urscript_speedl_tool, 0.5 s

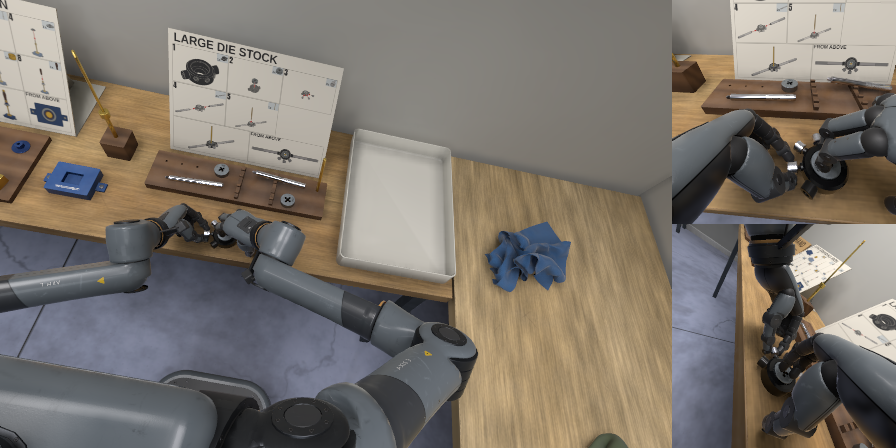R -92 846 383, -8 99 12, -77 -14 62, 60, tips 17 8 124, 27 85 124, 6 85 124, -13 40 67. L -177 860 407, 55 83 1, 26 -16 -95, 4, tips 16 -31 123, 25 -58 125, 6 -44 68, -13 -41 60. Base. Camera 882, 16 87 47, 98 -18 0

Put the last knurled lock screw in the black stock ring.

speedl(in_tool([0.000, 0.000, 0.000, 0.00, 0.00, 0.00]), a=5) # right
rq_move(90) # right
set_thumb([0.000, 0.000, 0.000]) # right
set_index([0.000, 0.000, 0.000]) # right
set_middle([0.000, 0.003, 0.000]) # right
set_ring([0.000, 0.000, 0.000]) # right
speedl(in_tool([0.000, 0.000, 0.001, 0.41, 0.13, 0.27]), a=5) # left
rq_move(255) # left
set_thumb([0.000, 0.000, 0.000]) # left
set_index([0.000, 0.000, 0.000]) # left
set_middle([0.000, 0.000, 0.000]) # left
set_ring([0.000, 0.000, 0.000]) # left
set_base([0.000, 0.000, 0.000])
